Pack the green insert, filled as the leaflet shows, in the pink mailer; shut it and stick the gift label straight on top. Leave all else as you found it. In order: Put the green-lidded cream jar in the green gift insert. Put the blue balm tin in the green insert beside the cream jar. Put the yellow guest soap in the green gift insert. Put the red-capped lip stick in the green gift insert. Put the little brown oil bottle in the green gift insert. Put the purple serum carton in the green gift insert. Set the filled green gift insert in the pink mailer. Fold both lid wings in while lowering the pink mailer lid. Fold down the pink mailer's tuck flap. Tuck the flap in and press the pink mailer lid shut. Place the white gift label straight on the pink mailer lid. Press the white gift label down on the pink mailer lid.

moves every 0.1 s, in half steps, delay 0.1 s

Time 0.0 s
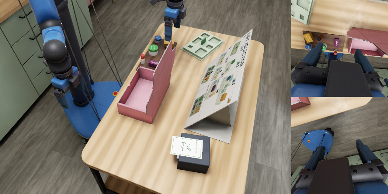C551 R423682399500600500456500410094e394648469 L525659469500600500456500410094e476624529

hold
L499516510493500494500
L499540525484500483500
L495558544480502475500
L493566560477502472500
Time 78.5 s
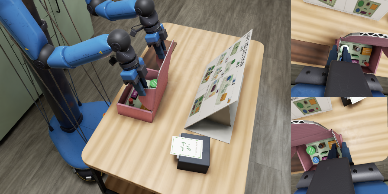C551 R493674397532594486460500408016e401647421 L514674449533594487464500407017e440646508

R499500502503496505500 L500500500502496507500
R501498502504494507500 L501500502504494509500
R501498504504494509500 L501500502504496509500
R501500502502496509500 L501498502504496507500
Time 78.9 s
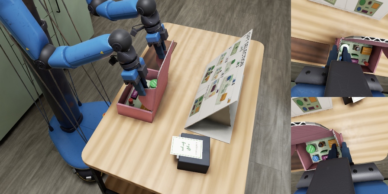C551 R493674398529595489463500407016e403646420 L514674449529595489466500406017e441645506

R499500502 L501498502503496505500
R499498502501498502500
hold
hold
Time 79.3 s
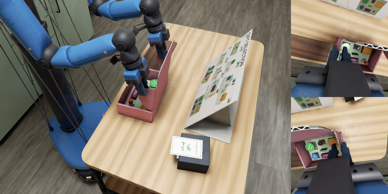C551 R493674398525596490465500406016e406646419 L515674450525596492468500405017e443644505

hold
hold
R500500500500500500497 L498500499500500500497
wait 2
L500498500500500500497
R500500500501502498497
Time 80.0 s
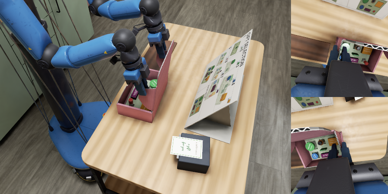C551 R493674398525596491466500406013e406646419 L514674450526596492468500405014e443644505

L500500500500500500497
R499500502500500500497
L500500500500500500497
R500498500500500500497
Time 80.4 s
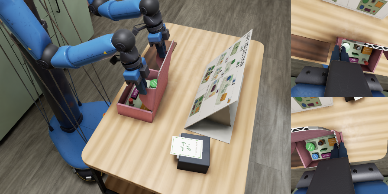C551 R493674398525596491465500406005e405646419 L514674450525596492468500405007e443644505

hold
hold
R500498500500500500500
R496500501499500496500 L496500501499500498500
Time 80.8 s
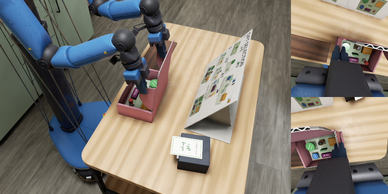C551 R493674398525596491465500406002e405646419 L514674450525596492468500405006e443644505

R489504503495500488507 L491502502496500491500
R481508507492502479500 L484504506494500486500
R474512511489502472500 L479506508493500481500
R469516512489500468500 L477508508492500477500
